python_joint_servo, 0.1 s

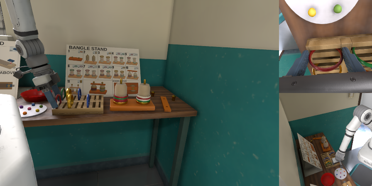R joints -66 41 121 -44 26 135, 303 368 46, 27 -15 -95, 48 88 0, 67. Torso joints 489. Base. Camera 164 -290 302, 64 70 -32, 75 -66 7
arm.servo_j([-1.144, 0.710, 2.114, -0.765, 0.460, 2.356])
arm.gripper.move(0.067)
torso.move(0.489)
base.move(0.000, 0.000, 0.000)

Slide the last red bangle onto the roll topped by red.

arm.servo_j([-1.144, 0.681, 2.120, -0.735, 0.477, 2.322])
arm.gripper.move(0.063)
